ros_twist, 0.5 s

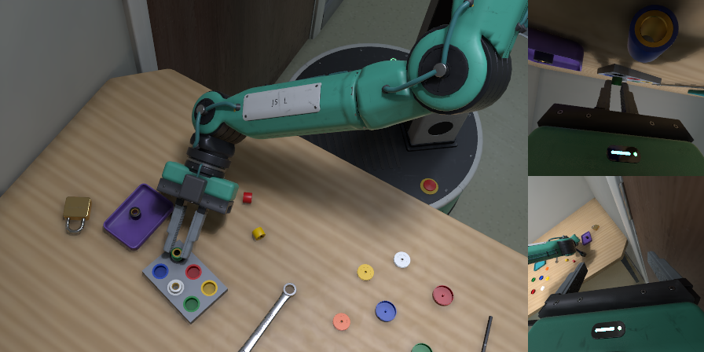R 411 26 255, 67 54 -50, 51 -83 -22, 110. L 550 542 37, 41 77 -49, -88 47 -1, 17. Camera 507 934 970, -10 -47 -88, -99 13 4

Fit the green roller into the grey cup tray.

right_twist: {linear: {x: 0.000, y: 0.000, z: 0.000}, angular: {x: 0.00, y: 0.00, z: 0.00}}
right_gripper: {position: 0.110}
left_twist: {linear: {x: -0.001, y: -0.001, z: -0.018}, angular: {x: 0.02, y: 0.00, z: 0.00}}
left_gripper: {position: 0.000}
